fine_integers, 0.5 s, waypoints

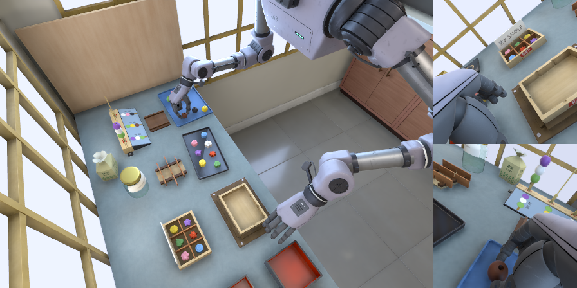R 385 -232 829, -2 23 -97, 100 9 0, 13, tips 14 26 124, 22 63 125, 5 44 71, -11 40 63, -27 38 57. L 307 399 906, 0 0 -100, -100 0 0, 96, tips 15 12 123, 26 -105 124, 5 -106 125, -16 -106 122, -40 -102 103. Base. Camera 598 536 1654, -26 -53 -81, -88 47 -2
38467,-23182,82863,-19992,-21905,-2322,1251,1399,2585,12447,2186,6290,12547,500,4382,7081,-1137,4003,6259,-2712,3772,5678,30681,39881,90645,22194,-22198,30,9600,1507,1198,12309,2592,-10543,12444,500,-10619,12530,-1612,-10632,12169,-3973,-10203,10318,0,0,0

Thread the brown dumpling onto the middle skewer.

43645,-25184,90648,-19966,-21965,-2294,0,1602,3776,12184,2092,5213,12199,500,4388,6539,-1143,4126,5810,-2715,3823,5328,30719,39946,90718,22214,-22216,3,9600,1500,1194,12310,2592,-10540,12445,500,-10616,12531,-1611,-10632,12169,-3972,-10201,10319,53,-52,0
